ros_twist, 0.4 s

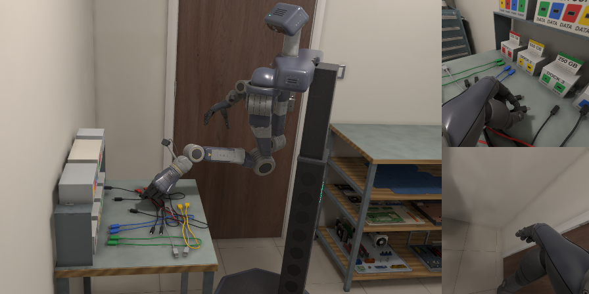R 389 -279 134, 0 0 -100, 100 0 0, 96, tips 15 -12 123, 21 106 124, 4 106 125, -13 107 122, -28 104 102. L 439 410 53, 64 5 -76, 7 -100 0, 1, tips 16 -36 125, 16 -58 126, 7 -45 65, -10 -42 57, -22 -41 52. Base. Camera -224 1760 834, 26 -90 -36, -95 -30 8

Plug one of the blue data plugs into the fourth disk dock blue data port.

right_twist: {linear: {x: 0.000, y: 0.000, z: 0.000}, angular: {x: 0.00, y: 0.00, z: 0.00}}
right_gripper: {position: 0.096}
right_thumb: {thumb_x: 0.000, thumb_y: 0.000, thumb_z: 0.000}
right_index: {index_x: 0.000, index_y: 0.000, index_z: 0.000}
right_middle: {middle_x: 0.000, middle_y: 0.000, middle_z: 0.000}
right_ring: {ring_x: 0.000, ring_y: 0.000, ring_z: 0.000}
right_little: {little_x: 0.000, little_y: 0.000, little_z: 0.000}
left_twist: {linear: {x: -0.043, y: -0.125, z: 0.017}, angular: {x: 0.02, y: 0.03, z: -0.69}}
left_gripper: {position: 0.000}
left_thumb: {thumb_x: 0.000, thumb_y: 0.000, thumb_z: 0.000}
left_index: {index_x: 0.000, index_y: 0.000, index_z: 0.000}
left_middle: {middle_x: 0.000, middle_y: 0.000, middle_z: 0.000}
left_ring: {ring_x: 0.000, ring_y: 0.000, ring_z: 0.000}
left_little: {little_x: 0.000, little_y: 0.000, little_z: 0.000}
cmd_vel: {linear: {x: 0.000, y: 0.000}, angular: {z: 0.000}}
